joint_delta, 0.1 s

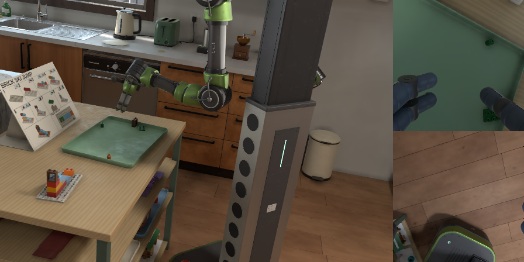R joints 67 4 89 40 -96 81, 307 -570 98, 4 -6 -100, -83 -56 0, 126, tips 0 -75 146, 12 74 147, -12 74 147. L joints 31 -15 114 44 -61 104, 466 361 169, 36 15 -92, 82 -52 24, 45, tips 0 31 146, 12 -30 147, -12 -30 147. Torso joints 771. Base. Camera -1173 1130 814, 75 -54 -38, -54 -83 12

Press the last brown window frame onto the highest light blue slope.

L383581433483457531501t500500500i500500500m500500499 B500500500
